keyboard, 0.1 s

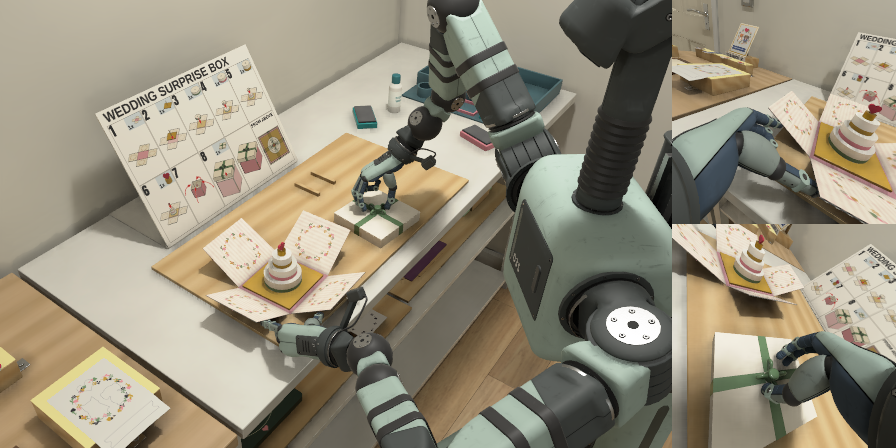R 94 829 1116, 1 98 -20, -100 0 -4, 38, tips 13 15 104, 20 65 105, 5 65 105, -8 34 55. L -68 841 791, -18 47 87, 98 0 20, 60, tips 13 11 103, 13 -88 104, 5 -37 63, -9 -34 56. Base. Camera 880, 1 62 78, 100 -1 0

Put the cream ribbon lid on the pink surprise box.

R> f1
